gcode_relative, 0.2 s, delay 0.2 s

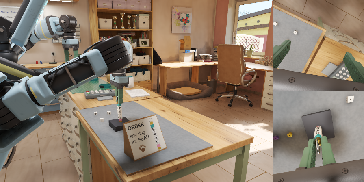R 535 -141 142, -1 -1 -100, 20 98 -1, 13. L 458 196 307, 0 0 -100, 0 100 0, 110. Base. Camera -3 -913 425, 62 74 -25, 77 -64 -1

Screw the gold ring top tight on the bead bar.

T1 G91 G1 X0.0 Y0.0 Z0.0 A0.0 B0.0 C0.0 S26.1
